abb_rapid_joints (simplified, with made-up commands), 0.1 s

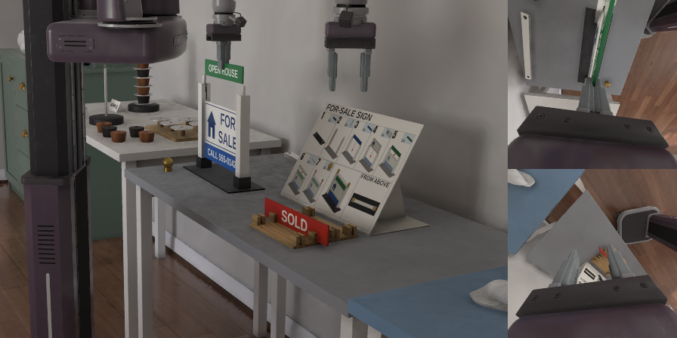R joints 9 22 49 60 0 48 -99, 504 -258 404, 1 0 -100, -100 0 -1, 51. L joints 70 33 34 80 1 34 47, 209 581 351, 0 -2 -100, -89 -46 1, 4. Torso joints 934. Base. Camera 348 -1844 602, -2 97 -23, 100 2 2
T_ROB_R: MoveAbsJ [8.9,22.1,49.2,60.3,-0.1,47.9,-98.9], v10, fine, tool0;
T_ROB_R: g_MoveTo 51.5;
T_ROB_L: MoveAbsJ [69.7,32.6,33.8,80.3,1.3,34.4,46.5], v10, fine, tool0;
T_ROB_L: g_MoveTo 3.7;
Set_torso [933.9];
Set_base [0.0,0.0,0.0];

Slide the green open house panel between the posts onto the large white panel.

T_ROB_L: MoveAbsJ [69.7,32.5,34.0,80.5,1.2,33.9,46.7], v10, fine, tool0;
T_ROB_L: g_MoveTo 0.2;
Set_base [0.0,0.2,0.0];
